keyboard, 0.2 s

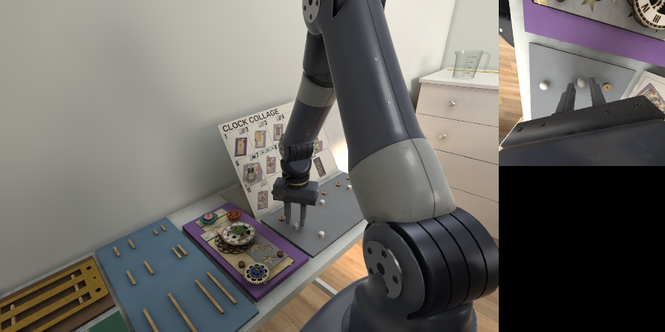R 93 502 628, 0 100 0, -94 0 34, 28. Base. Camera 537, -3 46 89, 100 7 0

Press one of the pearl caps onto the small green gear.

> f8 x2
